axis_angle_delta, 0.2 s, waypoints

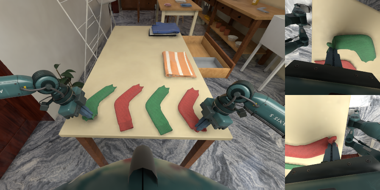R 382 -236 168, -5 32 -95, -99 -15 0, 3. L 425 229 193, 9 -32 -94, 99 7 8, 3. Base. Head 0 46. Camera 110 0 638, 70 0 -72, 0 -100 0

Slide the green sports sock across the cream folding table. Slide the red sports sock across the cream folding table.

right position: 0.0 0.0 -0.2; rotation: -0.51 0.79 -0.35 0.1; gripper: 0.1
left position: 1.7 -0.1 2.8; rotation: 0.06 -1.00 0.01 3.3; gripper: 0.0
base: 0.0 0.0 0.0
head: 0.1 0.0
